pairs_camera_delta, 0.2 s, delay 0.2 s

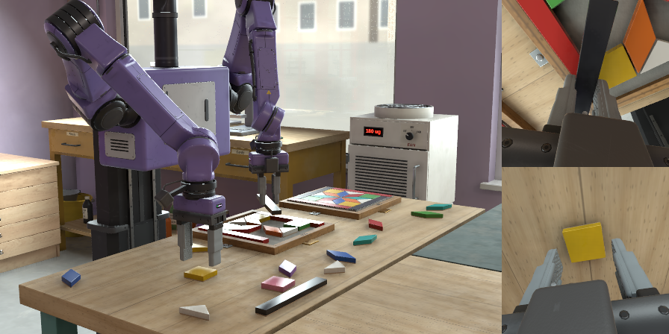R -100 176 1337, 1 99 17, 84 8 -54, 60. L 47 83 1749, 2 98 18, -98 5 -18, 24. Base. Camera 445, -1 -99 -17

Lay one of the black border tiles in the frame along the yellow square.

R: position x=+0 y=+0 z=+0 | L: position x=-88 y=+16 z=-37 rotation rx=+0.0 ry=+41.9 rz=+7.8 grip=-6
